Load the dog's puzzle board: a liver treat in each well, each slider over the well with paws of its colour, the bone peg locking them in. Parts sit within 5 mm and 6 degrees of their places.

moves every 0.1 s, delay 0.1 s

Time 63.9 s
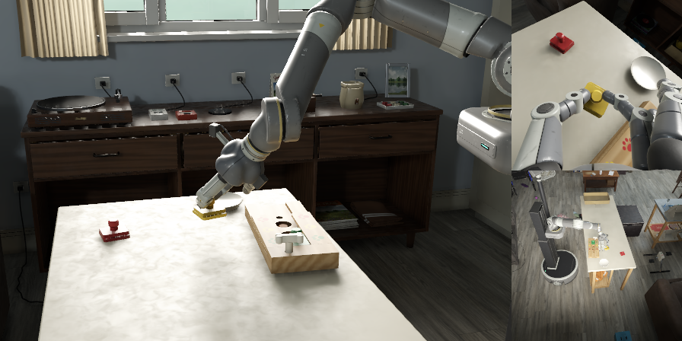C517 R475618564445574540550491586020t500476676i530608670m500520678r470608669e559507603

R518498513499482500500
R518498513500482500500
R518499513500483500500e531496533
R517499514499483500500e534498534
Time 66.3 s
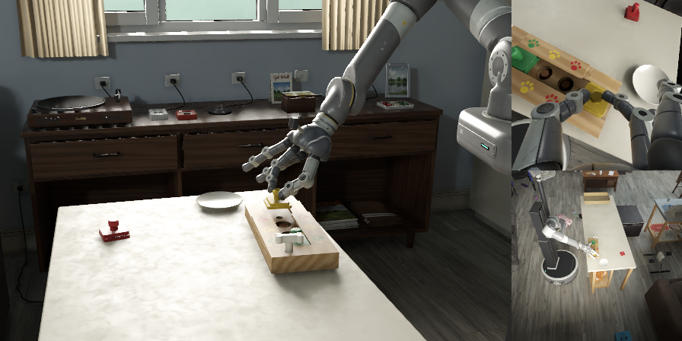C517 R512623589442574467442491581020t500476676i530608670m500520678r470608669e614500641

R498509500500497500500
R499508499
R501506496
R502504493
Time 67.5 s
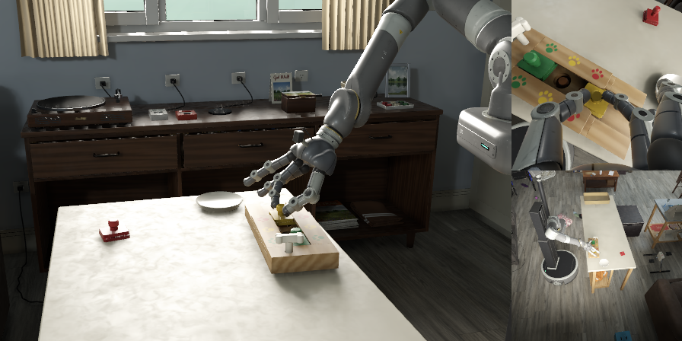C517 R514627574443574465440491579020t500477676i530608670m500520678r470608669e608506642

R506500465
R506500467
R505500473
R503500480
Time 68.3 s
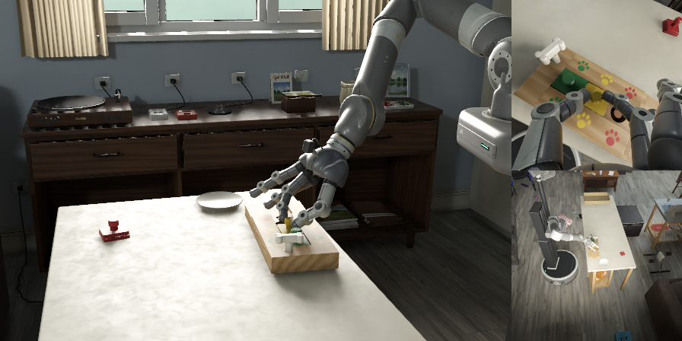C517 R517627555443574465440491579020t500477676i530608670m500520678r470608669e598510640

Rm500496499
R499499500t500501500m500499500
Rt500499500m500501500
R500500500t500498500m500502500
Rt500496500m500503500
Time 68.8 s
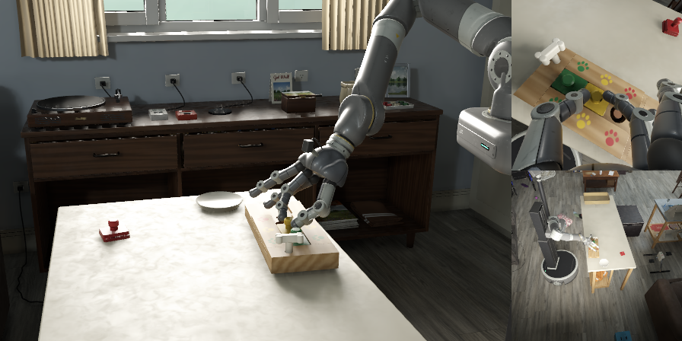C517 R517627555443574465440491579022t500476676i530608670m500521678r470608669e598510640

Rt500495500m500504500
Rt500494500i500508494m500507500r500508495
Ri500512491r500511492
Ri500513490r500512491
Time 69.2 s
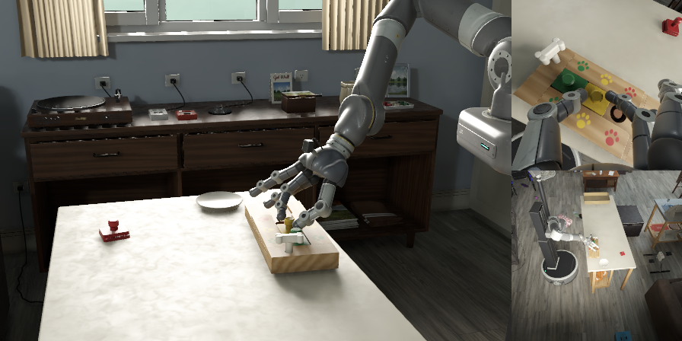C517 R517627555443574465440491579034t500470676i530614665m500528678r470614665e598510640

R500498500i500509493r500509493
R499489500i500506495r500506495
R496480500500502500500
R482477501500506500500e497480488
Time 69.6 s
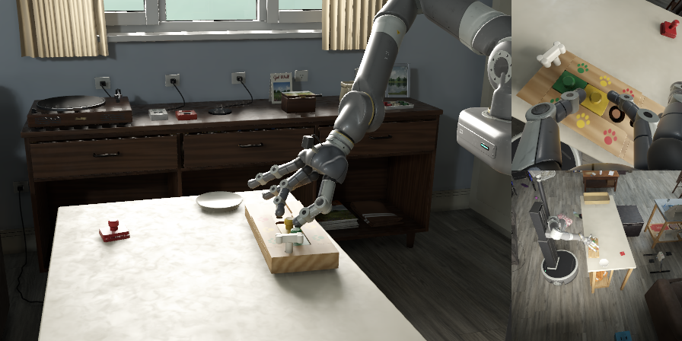C517 R517623555442574466441491580037t500469676i530624658m500529679r470623658e599505638

R466478501500510500500r500501499e486483484
R456484501500514500500e475488480
R453491502500516501500e468496479
R454495502500517501500e467501479
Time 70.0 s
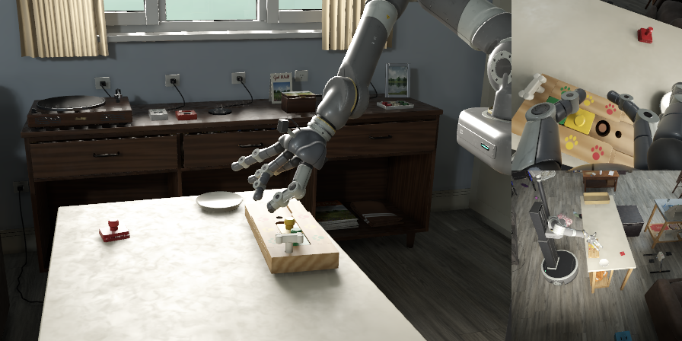C517 R499616556437574477458492590037t500469676i530624657m500529679r470624657e589500630

R455498502500518500500e467505479
R457500501501518500500e466507477
R459501501501518501500
R460502501501518501500
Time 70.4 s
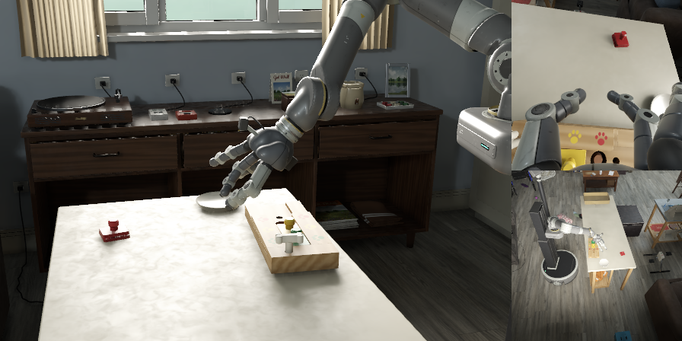C517 R479615557433574495484492598037t500469676i530624657m500529679r470624657e575502620

R461503502501518500500
R460503501501518500500e470512471
R459504501501518500500e470516471
R458505502501518500500e470518468
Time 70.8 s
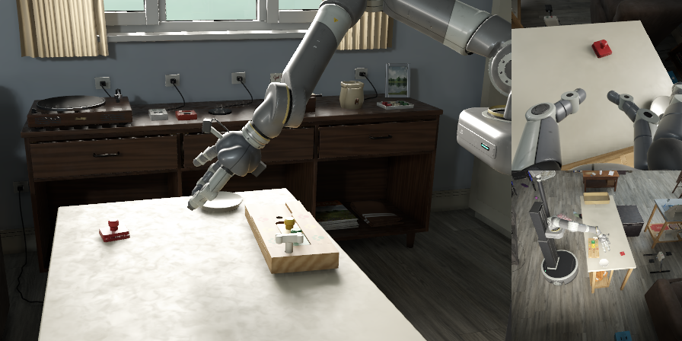C517 R464616558434574511507492599037t500469676i530624657m500529679r470624657e565505611

R457506502501518501500e471521466
R455508502501518501500e472525464
R452508502500517500500e472530461
R454509503500515500500e476533463
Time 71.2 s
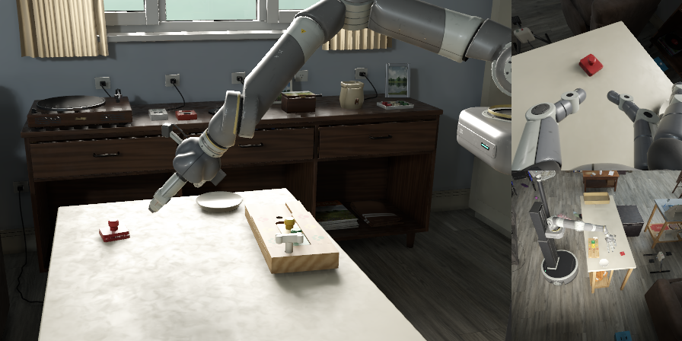C517 R441619560441575530537492593037t500469676i530624657m500529679r470624657e549518592

R458510503501512501500e479536464
R467509503501509501500e485531470
R476507502501506501500e490525477
R487504502501503501500
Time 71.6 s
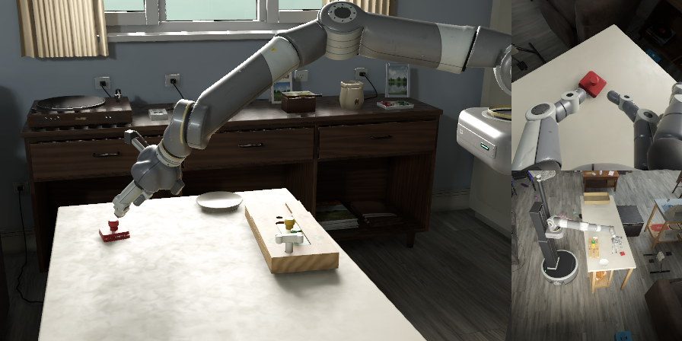C517 R427623560446575539550491586037t500469676i530624657m500529679r470624657e543529581

hold
hold
R500500501
R499501501
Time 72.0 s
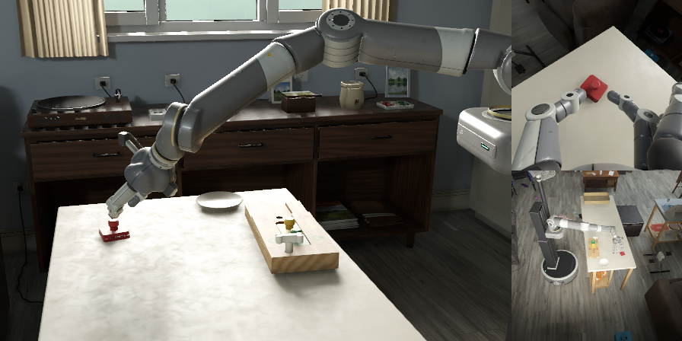C517 R425623561446574540551491586037t500469676i530624657m500529679r470624657e542533577

R494504504
R488508508
R484514510500499500500
R484518510
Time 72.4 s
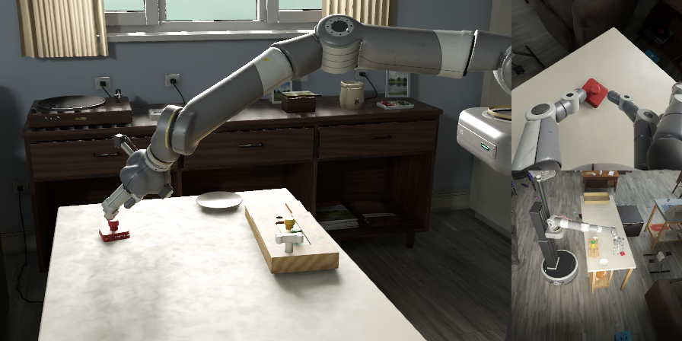C517 R420627564446574540551491586037t500469676i530624657m500529679r470624657e541539575

R490518506
R496516502
R500509500
hold
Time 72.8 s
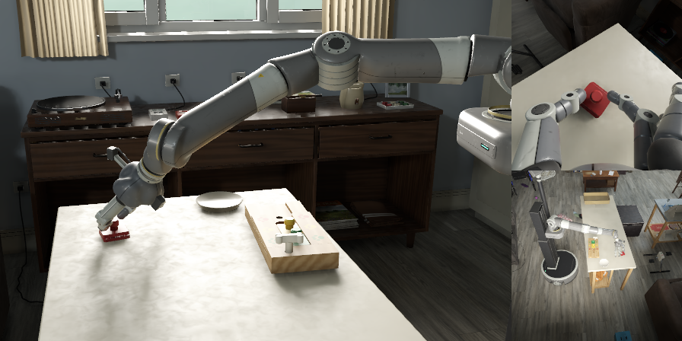C517 R417633565446574540550491586037t500469676i530624657m500529679r470624657e540545572

R500500500
hold
R500500500t500503500m500496500
Rt500512500m500488500
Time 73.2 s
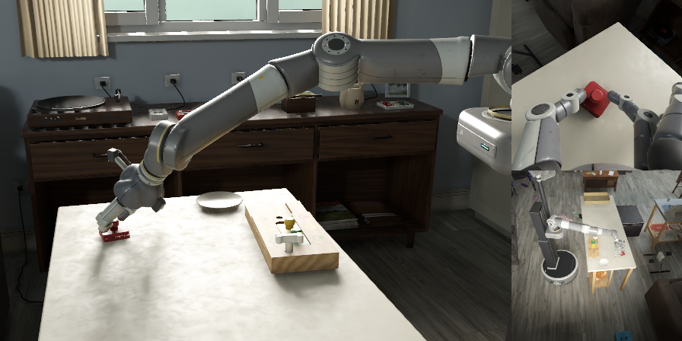C517 R418634565445574539550491586036t500469676i530624657m500529678r470624657e540545573

Rt500503499i500499501m500495498r500499501
Rt500502500i500501500m500497499r500501500
Rt500505500m500496500
Rt500504501m500497501
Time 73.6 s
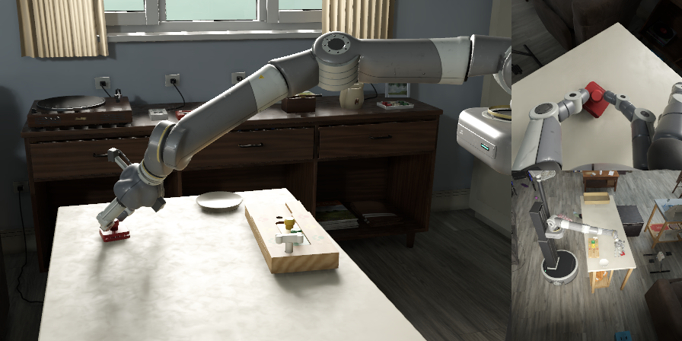C517 R418634565445574539550491586023t500475676i530625657m500522678r470625657e540545573

Rt500505500m500496500
Rt500501499i500499500m500497498r500498501
Rt500502498i500497503m500494497r500495505
Rt500504499i500495504m500493498r500493506
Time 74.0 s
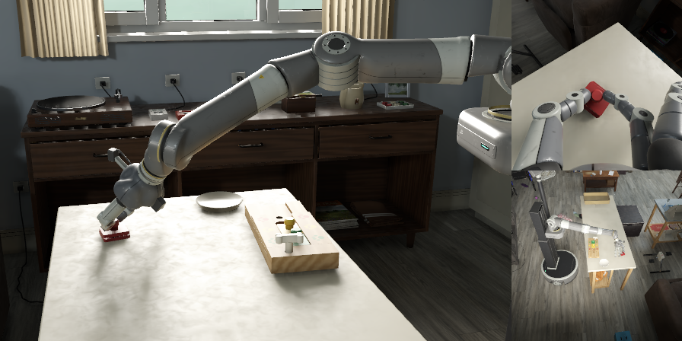C517 R418634565445574539550491586021t500477676i530622659m500521678r470623658e540545573

Ri500496503r500492506
Rr500492506
Rt500504499i500494504r500493505
R500499500i500494504r500493505
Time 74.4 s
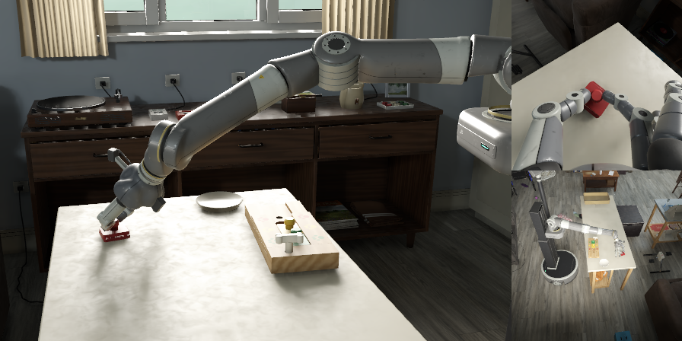C517 R418634565445574539550491586020t500477676i530617663m500520678r470614665e540545573

R501491500500499500500i500494504
R504482501500497500500i500495503
R514478505500494500500
R524479507500492500500
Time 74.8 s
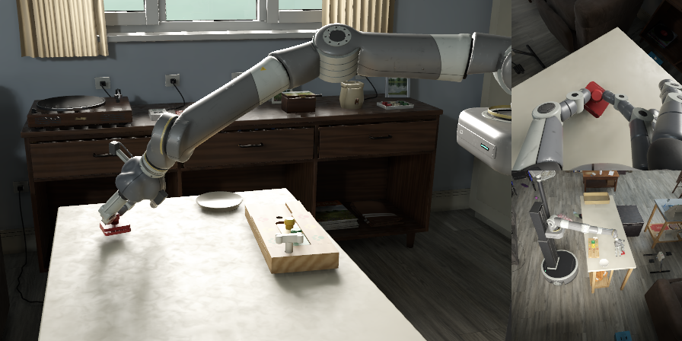C517 R419628565444574538547491588020t500477676i530610668m500520678r470609669e541541575

R532482510500490499500e518463544
R538487511499487499500
R541490512499485499500
R542493512500484499500
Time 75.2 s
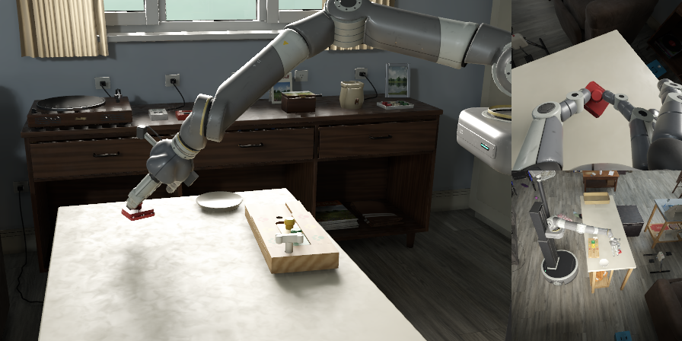C517 R434621570438574527531491595020t500477676i530609669m500520678r470609669e548524594

R541495511500483499500e532477542
R540496512499483499500e534483542
R538497512499483499500e534485537
R537498511500482500500e534487533
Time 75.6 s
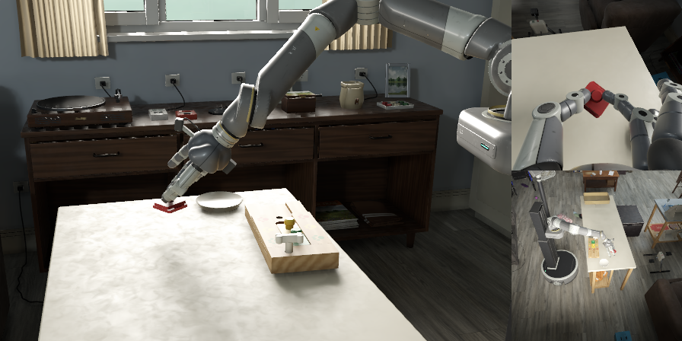C517 R454619575433574509503491600020t500477676i530609669m500520678r470609669e566511616

R536499510500482500500e535489531
R536500511499482499500e535490528
R536500511499482499500
R536500511499482500500
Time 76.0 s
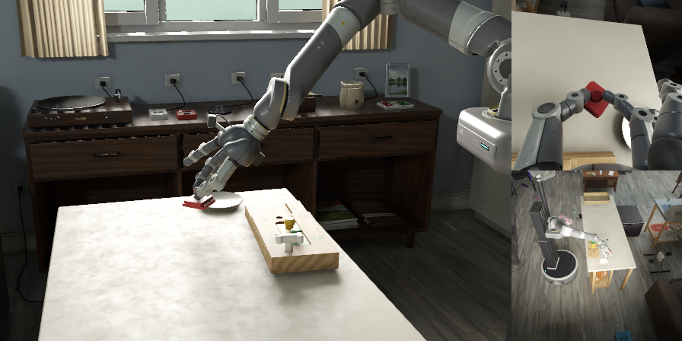C517 R468618579433574493480490597020t500477676i530609669m500520678r470609669e578508626

R537501511499483500500
R538502512500483499500
R539503512500482499500
R542504512499482499500
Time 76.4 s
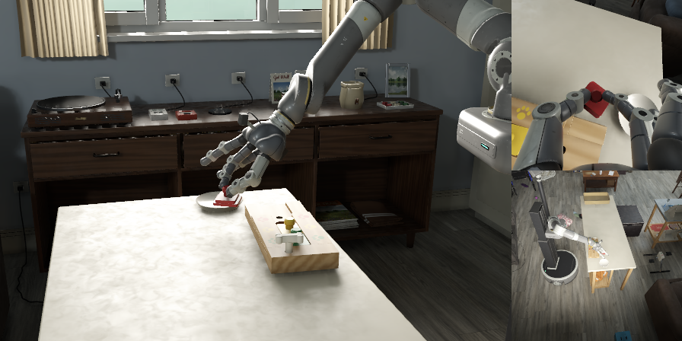C517 R484619583437574476455490589020t500477676i530609669m500520678r470609669e592502632

R544505513499483500500
R543506513499484500500
R539507512499487499500
R531507509500491499500
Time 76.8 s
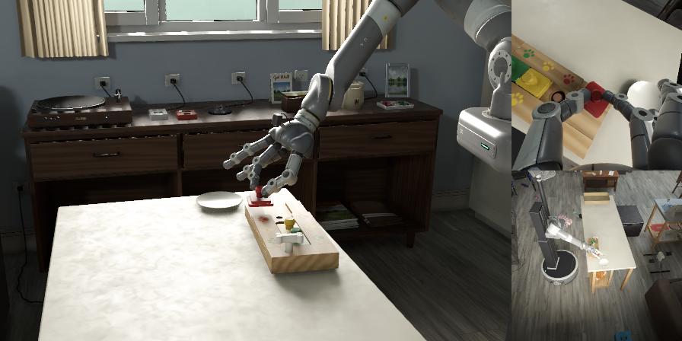C517 R504621588445574461435491575020t500477676i530609669m500520678r470609669e604497636

R522506506500494499500
R510503503
hold
R500501500
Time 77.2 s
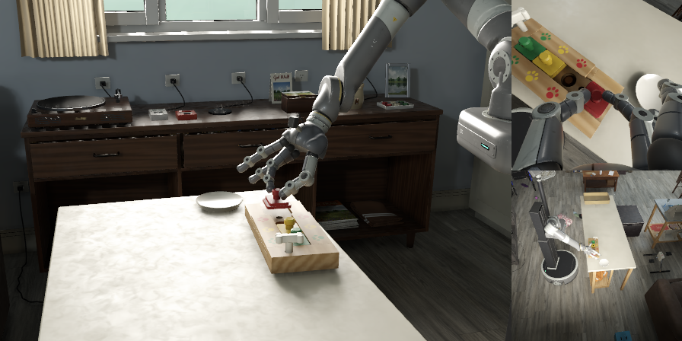C517 R511623590448574457430491571020t500477676i530609669m500520678r470609669e609496637

hold
hold
R499503499500498500500
R499507499500497500500
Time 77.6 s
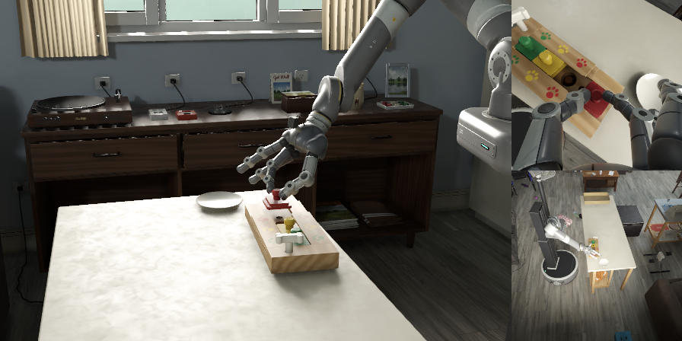C517 R512623590449574457429491570020t500477676i530609669m500520678r470609669e608497637

R499509499
R499509498
R501506495
R501503493
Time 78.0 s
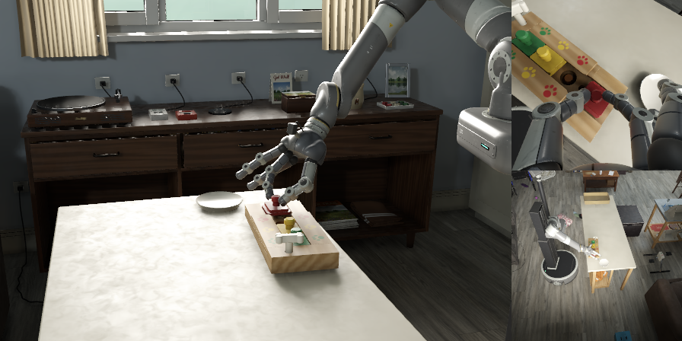C517 R511627589449574456428491569020t500477676i530609669m500520678r470609669e607500639

R502502490
R502501488
R502500486
R503500482
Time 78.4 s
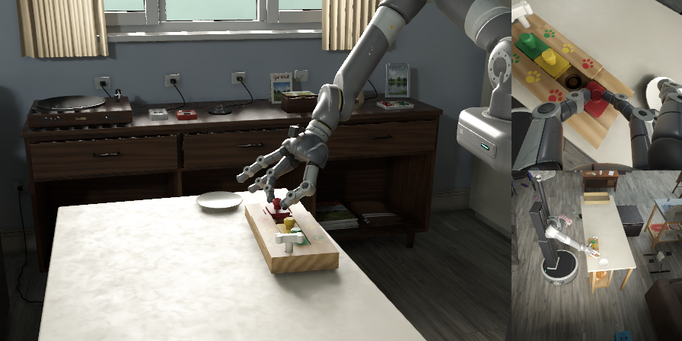C517 R512627584449574456428491569019t500477676i530609669m500520678r470609669e607501639

R504501476
R505501472
R505500475
R504500480
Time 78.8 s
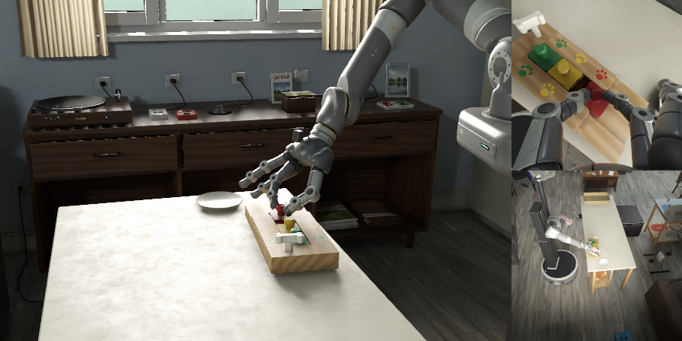C517 R514627574449574456428491569019t500477676i530609669m500520678r470609669e606503640

R502501489
hold
R500500500
hold
Rt500503499m500495499
R500500500t500501500m500498500
Rt500499500m500501500
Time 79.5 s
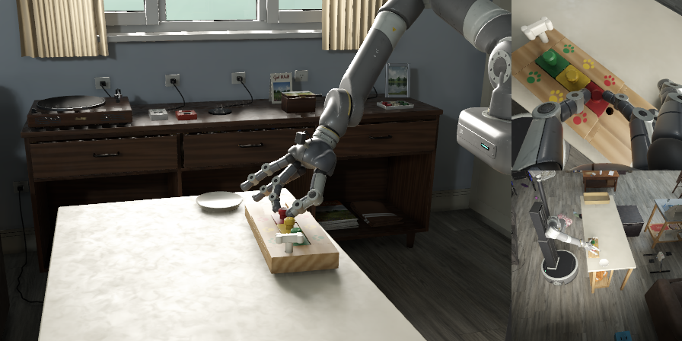C517 R515627570449574456428491569022t500476676i530609669m500522679r470609669e605504640

Rt500498500m500502500
Rt500496500m500503500
Rt500495500m500504500
Rt500495500i500508495m500505500r500508495
R500499500i500511492r500512492
Ri500512491m500502499r500512491
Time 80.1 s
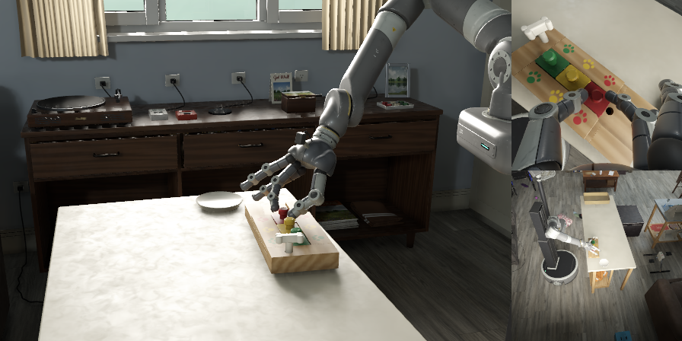C517 R515627570449574456428491569032t500471676i530615665m500527679r470616664e605504640

R500497500i500509493
R500489499r500505496
R500481496500501500500i500503498r500503497
R500475485500505499500i500501499
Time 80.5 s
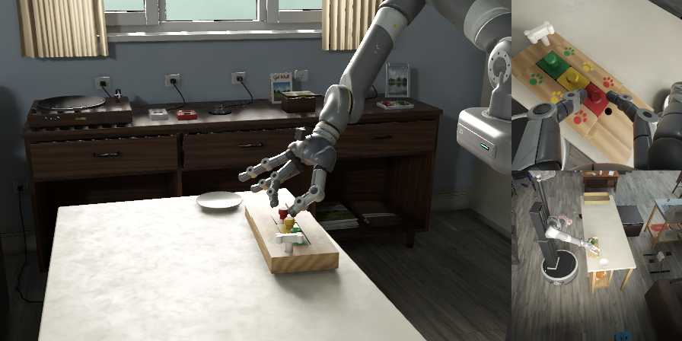C517 R515623570449574456428491569033t500470676i530624657m500527678r470622659e606500638

R500474473500508498500r500503497
R501480461501510497500i500501499r500505496e490493492
R501487454501512497500e481506496
R501494452500513496500r500503497e469514494
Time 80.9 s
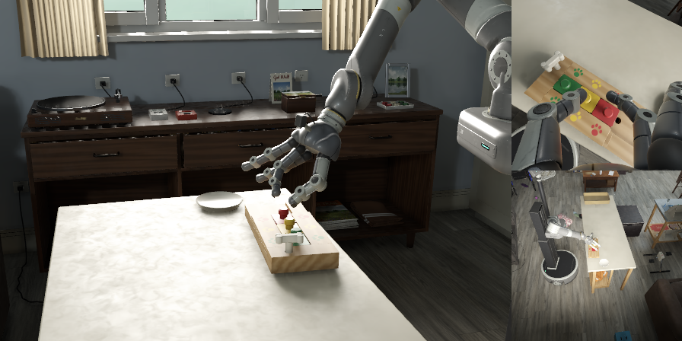C517 R515614554446577465440494579033t500470676i530623659m500527678r470624658e602496634

R501499451500514496500e458517488
R501504451500513497500
R500508453500512497500
R500514460499510497500
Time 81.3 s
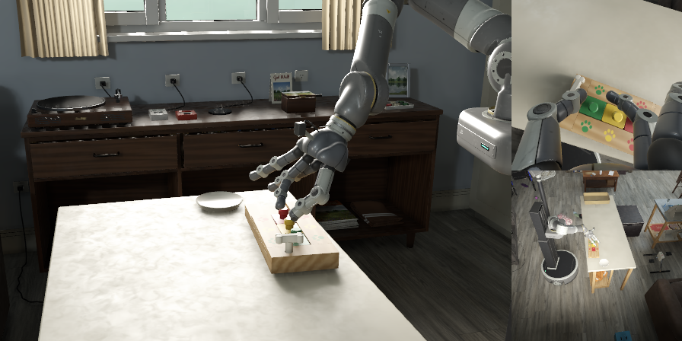C517 R515615533445580476457497590033t500470676i530624658m500527678r470625657e581503626

R500519469500507498500e460526479
R500519484e475525490
R501517495500501500500e487518496
R501509500
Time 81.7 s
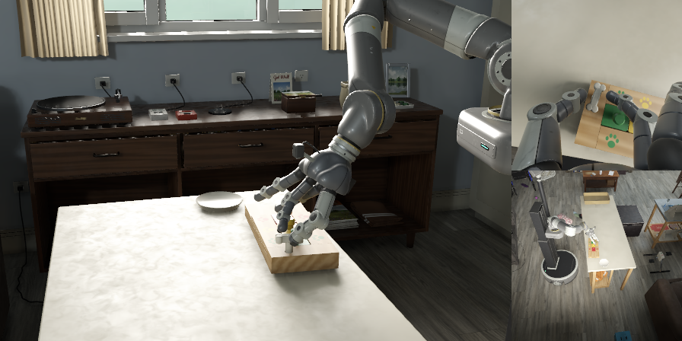C517 R515623525445581480463498593033t500470676i530624658m500527678r470625657e569513620

hold
hold
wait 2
Rt500506499i500501499m500496500
hold
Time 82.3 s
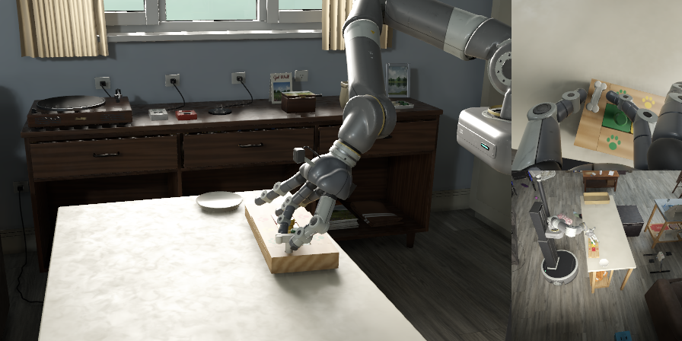C517 R515624525445581479463498593032t500471676i530624658m500526678r470625657e569514620

Rm500496500
Rt500505500m500496500
Rt500504500m500496500
Rt500504500m500496500
